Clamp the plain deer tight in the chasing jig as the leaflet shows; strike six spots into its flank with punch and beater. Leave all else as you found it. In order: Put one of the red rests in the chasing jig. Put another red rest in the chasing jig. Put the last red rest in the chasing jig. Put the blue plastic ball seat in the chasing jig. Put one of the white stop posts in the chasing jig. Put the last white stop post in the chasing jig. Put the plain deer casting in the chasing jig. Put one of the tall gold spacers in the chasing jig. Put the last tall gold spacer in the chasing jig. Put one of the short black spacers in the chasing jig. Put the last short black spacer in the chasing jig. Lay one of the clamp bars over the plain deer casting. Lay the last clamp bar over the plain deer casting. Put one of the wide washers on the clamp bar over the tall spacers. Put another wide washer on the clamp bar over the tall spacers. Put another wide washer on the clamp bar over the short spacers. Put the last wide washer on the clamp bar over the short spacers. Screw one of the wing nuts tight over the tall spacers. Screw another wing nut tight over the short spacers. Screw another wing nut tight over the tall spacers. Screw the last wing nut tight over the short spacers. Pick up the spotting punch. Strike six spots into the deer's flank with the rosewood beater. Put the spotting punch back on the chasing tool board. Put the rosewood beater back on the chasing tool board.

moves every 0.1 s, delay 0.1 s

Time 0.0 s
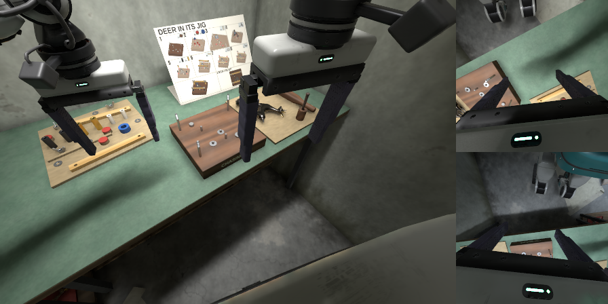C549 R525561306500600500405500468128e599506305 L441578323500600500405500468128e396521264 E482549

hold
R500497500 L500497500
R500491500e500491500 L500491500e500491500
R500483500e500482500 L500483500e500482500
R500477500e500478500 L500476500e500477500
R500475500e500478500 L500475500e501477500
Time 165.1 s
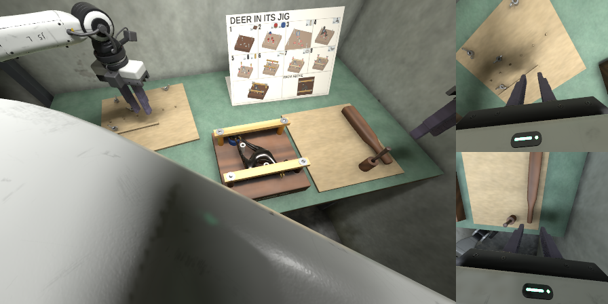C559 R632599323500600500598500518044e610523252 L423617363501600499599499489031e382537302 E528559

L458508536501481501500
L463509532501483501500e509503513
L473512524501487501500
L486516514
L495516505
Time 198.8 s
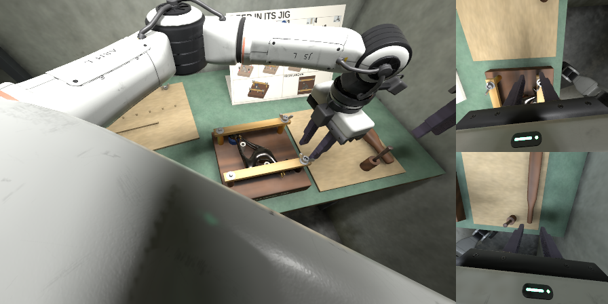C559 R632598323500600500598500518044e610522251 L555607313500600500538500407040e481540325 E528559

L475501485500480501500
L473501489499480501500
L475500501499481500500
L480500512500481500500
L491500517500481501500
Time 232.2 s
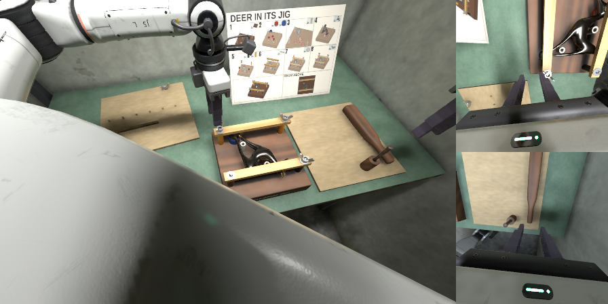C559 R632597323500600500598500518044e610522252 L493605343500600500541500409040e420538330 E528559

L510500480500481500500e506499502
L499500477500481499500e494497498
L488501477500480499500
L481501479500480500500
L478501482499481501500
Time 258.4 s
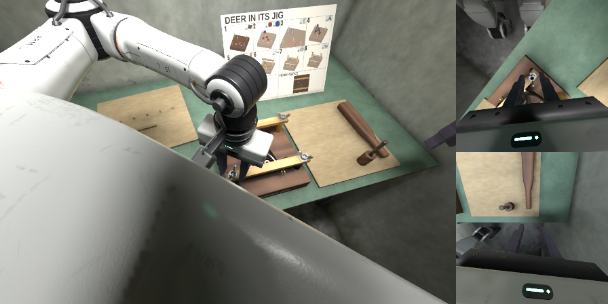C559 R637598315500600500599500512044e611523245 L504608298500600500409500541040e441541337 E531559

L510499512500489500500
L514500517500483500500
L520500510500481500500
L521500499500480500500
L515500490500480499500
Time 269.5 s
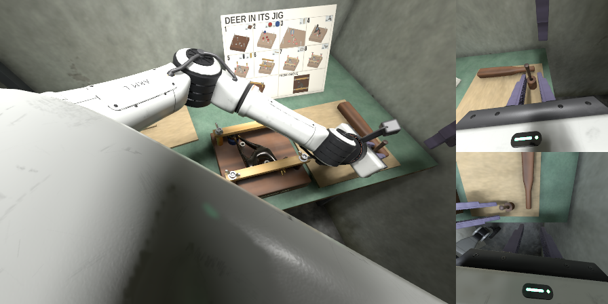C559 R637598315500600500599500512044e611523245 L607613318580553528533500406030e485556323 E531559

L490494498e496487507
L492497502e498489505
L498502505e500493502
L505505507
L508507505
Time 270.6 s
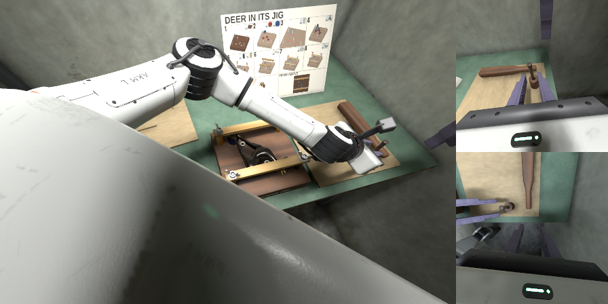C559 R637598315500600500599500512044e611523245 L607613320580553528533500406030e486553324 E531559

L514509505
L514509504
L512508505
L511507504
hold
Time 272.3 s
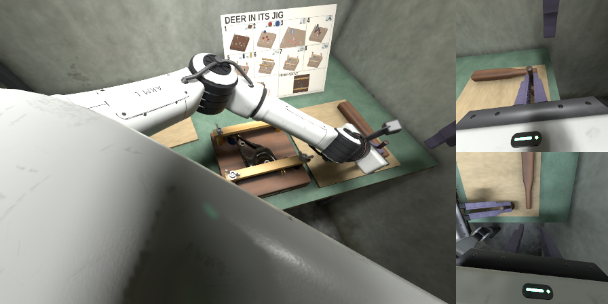C559 R637598315500600500599500512044e611523245 L615619323580553528533500406009e492556318 E531559

L500474500e500479507
L500462500e500469509
L499457500e498468509
L494456498e494468510
L489457495500501500500e489469511
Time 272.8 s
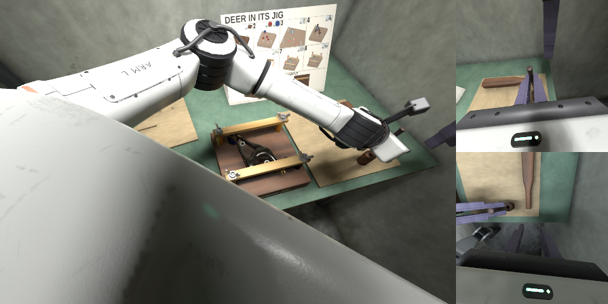C559 R637598315500600500599500512044e611523245 L614599322580553528533500406009e491541323 E531559

L478461491500504500500e478471516
Re500500501 L467467487500507500500e468474519
L457479482500511499500e457482521
L450488479500513499500e451489520
L445496477500513500500e448494517
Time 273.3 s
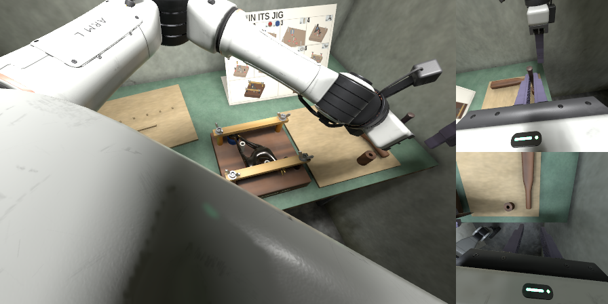C559 R637598315500600500599500512044e611523245 L595584315584552517519500402009e472530333 E531559

L444500477500512500500e447496513
L445502476500512500500e447499509
L448501477500512500500e448505505
L458501482499510500500e455505502
L470501487499507500500e469506499
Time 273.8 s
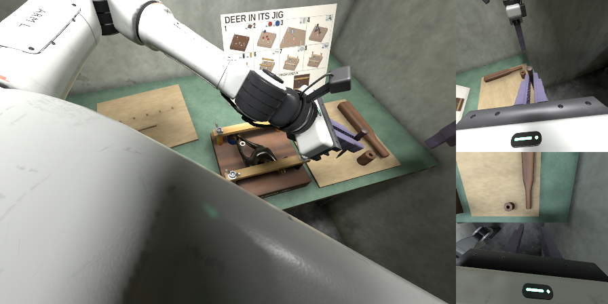C559 R637598315500600500599500512044e611523245 L567583303586551499499500400009e444530337 E531559

L485502493500504500500
hold
L500501500
hold
B500500501
B500500509
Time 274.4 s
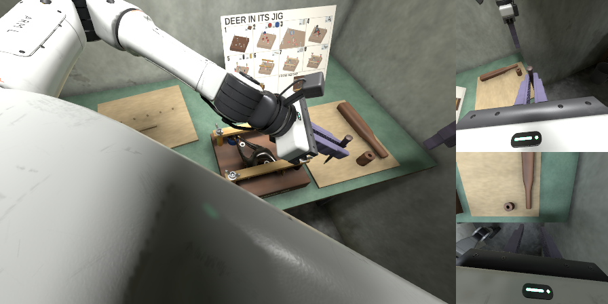C559 R637599315500600500599500512044e611523245 L563585301586551496495500400009e440532337 E531559

B500500525
R499500501 B500500542
R498499502 L498500501 B500500555
B500500563
R499500501 B500500565
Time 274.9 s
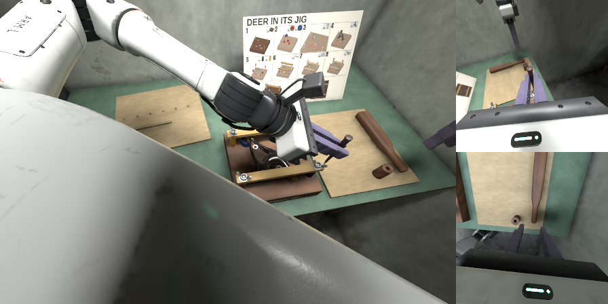C559 R636599316500600500599500512044e610523249 L563585301586551496495500400009e436532335 E531559

B500500563
B500500555
B500500543
R501500499 B500500527
B500500511
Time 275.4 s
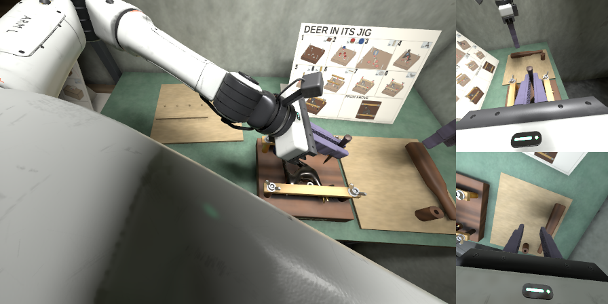C559 R636599316500600499599500512044e611523246 L563585301586551496495500400009e439532336 E531559

R502500498 L502500499
hold
hold
hold
hold
E491499
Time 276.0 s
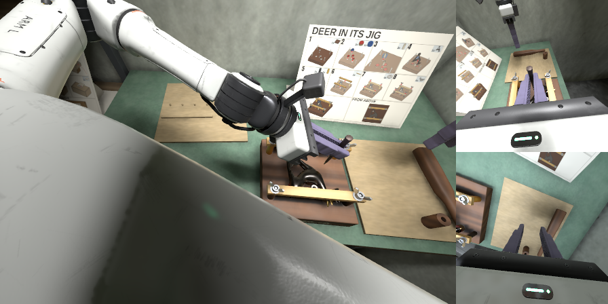C559 R637599315500600500599500512044e611523245 L563585301586551496495500400009e440532337 E531559

E467496
E434493
E401489
E379486
E371485
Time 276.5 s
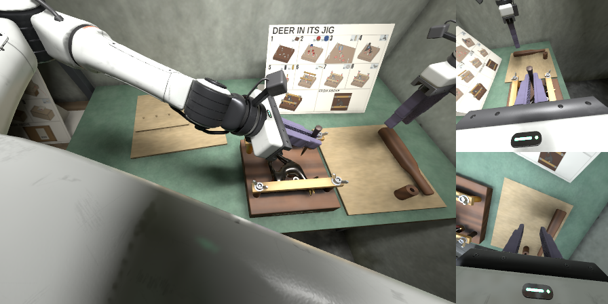C557 R607599351500600500591500541044e603524276 L540585316583551521525500403009e412533314 E514557

E381486
E405489
E441493
hold
hold
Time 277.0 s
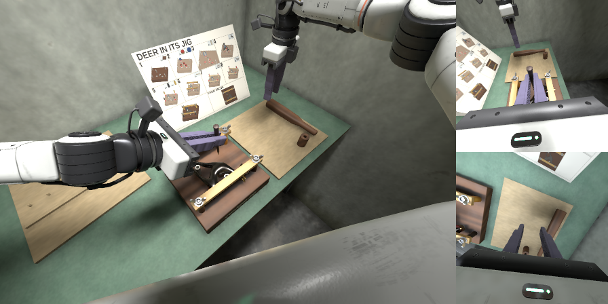C554 R532601387500600500558500582044e566525321 L493586323561551561570500429009e383534257 E484553

hold
hold
hold
hold
R502492500
R506486499500501500500
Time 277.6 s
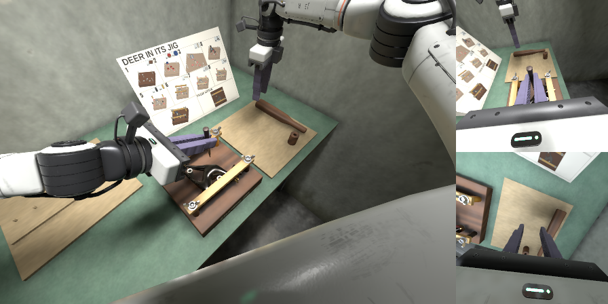C553 R529599388501600500556500583044e565524322 L491587323560551562572500431009e383534254 E482553

R518495498500503500500
R530512497500504500500
R543525496500506500500
R549531495500507500500
R551534494500508501500
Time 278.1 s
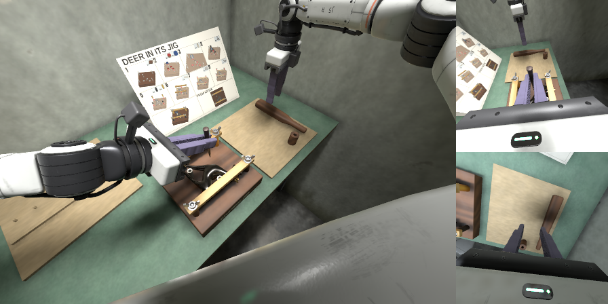C553 R547606386501600500563499577044e580525320 L491586323560551562572500431009e383534254 E482553

R550535494500508501500
R545534495500507500500
R538532496500505499500
R523527498500503499500
R510522499
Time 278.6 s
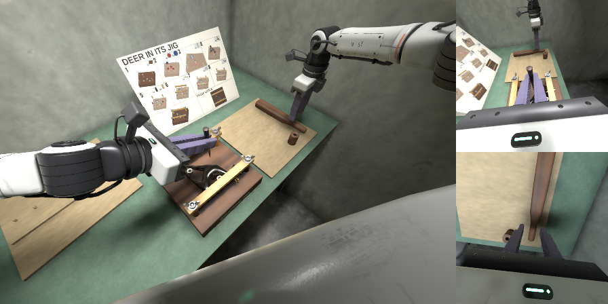C553 R568624384500600500572500570044e592533316 L491586323559551562572500431009e383534254 E482553

R502512500
R500504500500500500500
hold
hold
R499508499
R499516499
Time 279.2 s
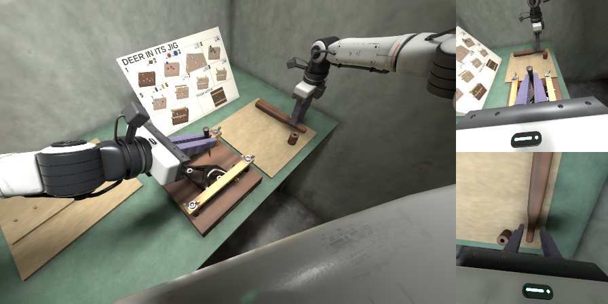C553 R569628384500600500572500569044e591536317 L491586323560551562572500431009e383534254 E482553

R499519500
R499517500
R500510500
hold
R500500500
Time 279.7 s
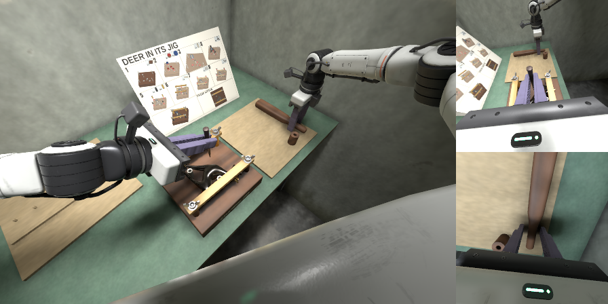C553 R569635384500600500572500569044e590539317 L491587323560551562572500431009e383534254 E482553

R500500499500500500460
R500500500500500500460
R500500500500500500460
hold
R500500500500500500470
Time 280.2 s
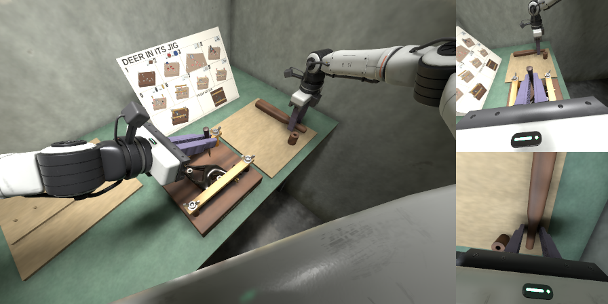C553 R568635383500600500572500570022e590539317 L491586323560551562572500431009e383534254 E482553

hold
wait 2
R500489500 L500507500e499509499
R500476500 L500514500e500519499
R500466501e507480497 L499519499499500500500e500522498
R500463500e507479496 L499521498499500501500e500524497
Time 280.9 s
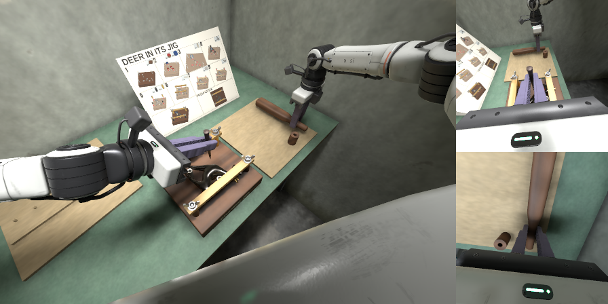C553 R569629383501600500572500570022e591534316 L491591323560551562572500431009e383540254 E482553

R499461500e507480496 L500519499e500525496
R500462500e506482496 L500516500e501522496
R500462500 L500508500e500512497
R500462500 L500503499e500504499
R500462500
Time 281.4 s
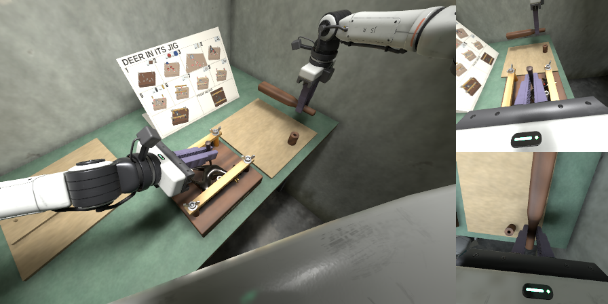C553 R569608383501600500572500569022e594525314 L491599323559552561572500430009e383549252 E482553

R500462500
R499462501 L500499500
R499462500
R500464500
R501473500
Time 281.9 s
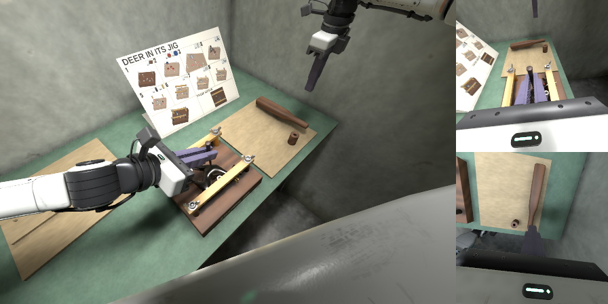C553 R568587383500600500572500570000e594517313 L491599323559552561572500431009e383549252 E482553

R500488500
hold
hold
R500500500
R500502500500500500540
